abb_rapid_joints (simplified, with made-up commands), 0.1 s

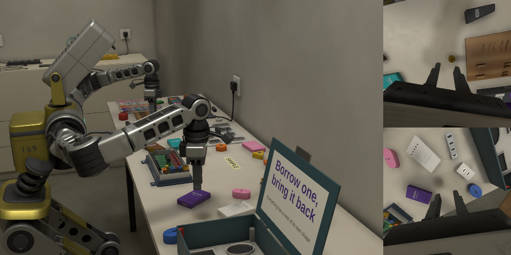R joints 143 78 -125 90 -80 107 31, 379 -479 918, 0 0 -100, -36 -93 0, 30. L joints 105 69 -90 100 98 -103 8, 420 359 877, 0 0 -100, 41 91 0, 33. Torso joints 230. Base. Camera 75 -1560 1430, 25 92 -30, 96 -27 -3
T_ROB_R: MoveAbsJ [143.1,78.1,-125.2,90.4,-80.1,106.9,31.3], v10, fine, tool0;
T_ROB_R: g_MoveTo 29.9;
T_ROB_L: MoveAbsJ [105.1,68.6,-89.6,99.8,98.3,-103.2,8.0], v10, fine, tool0;
T_ROB_L: g_MoveTo 32.6;
Set_torso [229.9];
Set_base [0.0,0.0,0.0];

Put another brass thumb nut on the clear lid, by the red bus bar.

T_ROB_R: MoveAbsJ [143.1,78.1,-125.3,90.5,-80.1,106.9,31.4], v10, fine, tool0;
T_ROB_L: MoveAbsJ [103.5,69.9,-90.1,98.4,96.8,-101.7,13.1], v200, fine, tool0;
